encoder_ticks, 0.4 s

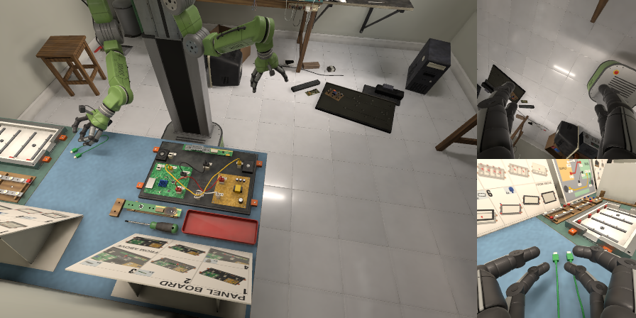R joints -26 -20 25 71 -47 -75 -156, 505 -223 79, 68 -59 -43, -65 -76 2, 44, tips 18 -30 130, 18 30 131, -18 20 146, -18 -19 147. L joints 72 -19 28 111 42 -143 90, 126 524 175, -17 20 -96, 35 -90 -25, 126, tips 18 74 147, 18 -74 147, -18 -74 147, -18 74 147. Torso joints 814. Base. Camera 981 518 825, -55 -8 -83, -16 99 1
1753,1823,2332,2851,1508,1199,268,44,18,-30,130,18,30,131,-18,20,146,-18,-19,147,2869,1831,2362,3307,2531,418,3071,126,18,74,147,18,-74,147,-18,-74,147,-18,74,147,814,0,0,2048

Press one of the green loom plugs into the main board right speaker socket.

1767,1810,2310,2854,1423,1282,280,44,18,-30,130,18,30,130,-18,19,146,-18,-20,146,2869,1831,2362,3308,2531,418,3071,126,18,74,147,18,-74,147,-18,-74,147,-18,74,147,814,0,0,2048
